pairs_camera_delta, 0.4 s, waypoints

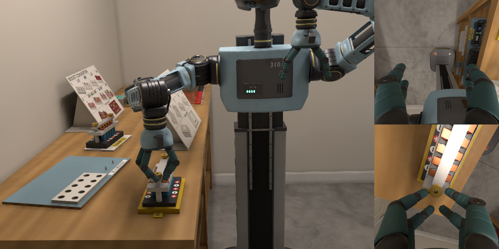R -75 135 1057, 5 96 28, 96 -13 27, 31, tips 18 -23 130, 19 23 131, -19 12 128, -19 -12 128. L 356 -154 1201, 5 96 28, -99 3 10, 112, tips 19 66 131, 19 -66 131, -19 -66 131, -19 66 131. Base. Camera 1390, -5 -96 -28

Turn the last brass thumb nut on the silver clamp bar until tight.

R: position x=-1 y=-29 z=-8 rotation rx=-0.1 ry=-1.4 rz=-0.5 grip=+20 thumb thumb_x=+1 thumb_y=-10 thumb_z=+1 index index_x=+0 index_y=+10 index_z=+0 middle middle_x=+0 middle_y=+19 middle_z=+3 ring ring_x=+0 ring_y=-20 ring_z=+3 | L: position x=+0 y=+0 z=+0 rotation rx=-0.1 ry=+0.0 rz=+0.0 | base forward=+0 left=+0 turn_left=+0.0
